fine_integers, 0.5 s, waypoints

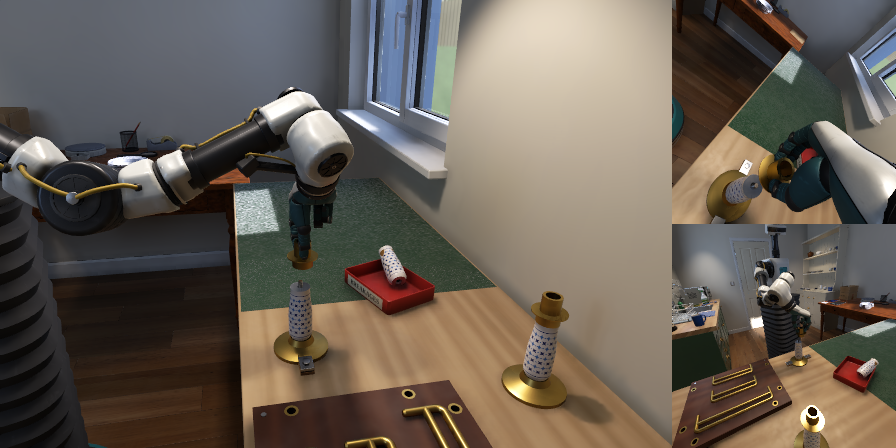R 555 -353 196, 0 0 -100, 34 94 0, 22, tips 16 28 124, 24 65 125, 6 65 125, -10 43 56, -22 42 51. Base. Camera 240 -1007 526, 47 80 -37, 87 -49 2
55475,-35302,19595,5351,30927,68,2210,1557,2803,12415,2389,6535,12540,628,6490,12544,-1002,4334,5571,-2197,4214,5097,0,0,0

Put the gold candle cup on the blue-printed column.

54422,-36537,18474,1819,31358,89,727,1654,4452,11921,2261,5585,12304,628,5590,12244,-1032,4278,5587,-2160,4219,5111,5,-1,-2
